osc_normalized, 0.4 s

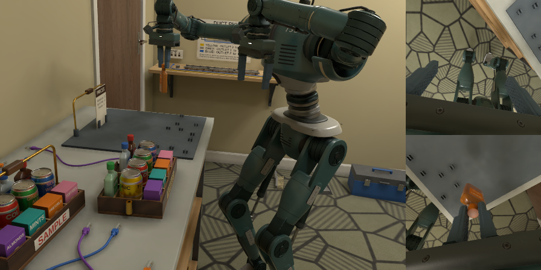R 415 -302 1061, 0 0 -100, 58 -81 -1, 17. L 321 145 1092, 0 0 -100, 0 -100 0, 110. Base. Camera 959 989 1304, -46 -81 -35, -88 47 6

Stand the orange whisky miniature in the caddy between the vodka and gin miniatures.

[0.488, 0.438, 0.041, -0.003, -0.002, -0.434, 0.79, 0.000, 0.000, 0.000, 0.000, 0.000, 0.000, -1.00, 0.000, 0.000, 0.000]
